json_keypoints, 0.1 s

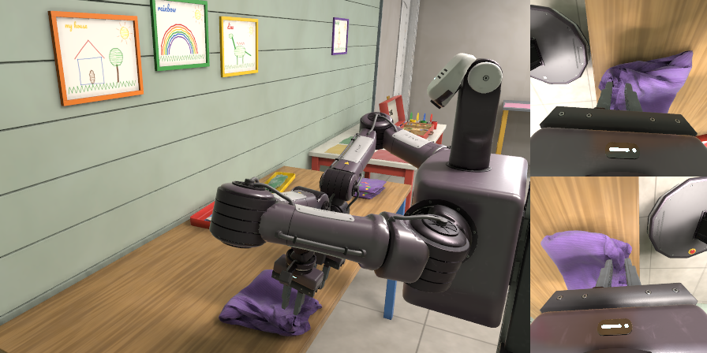R 386 -55 862, 17 6 -98, -98 -1 -17, 22. L 390 79 862, 17 -5 -98, 98 0 17, 22. Base. Camera -22 885 1486, 49 -81 -31, -86 -52 0
{"right": {"points": [365.1, -62.3, 979.7, 406.3, -55.3, 865.2, 365.3, -55.5, 858.1]}, "left": {"points": [369.2, 84.7, 979.8, 410.8, 78.7, 865.4, 369.3, 78.6, 858.1]}, "base": [0.0, 0.0, 0.000]}

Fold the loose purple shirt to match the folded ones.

{"right": {"points": [366.7, -62.0, 979.9, 407.8, -55.1, 865.5, 366.9, -55.4, 858.3]}, "left": {"points": [370.6, 86.8, 979.8, 412.3, 79.9, 865.6, 370.8, 80.2, 858.2]}, "base": [0.1, 0.0, 0.000]}
